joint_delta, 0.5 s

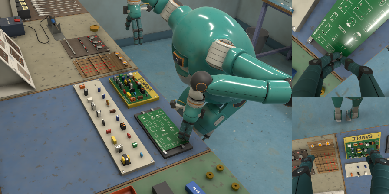R joints 145 64 -70 119 125 -98 1, 362 -86 207, 0 0 -100, 0 100 0, 126, tips 0 -75 146, 12 74 147, -12 74 147. L joints 142 134 -107 136 -86 87 -103, 334 426 40, 11 1 -99, -69 -72 -9, 0, tips 0 8 146, 12 -8 147, -12 -5 146. Torso joints 327. Base. Camera 802 1104 834, -32 -72 -61, -93 37 5

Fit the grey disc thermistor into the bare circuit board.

L495499495501493494504500t500498499i500502499m500500500 B500500500
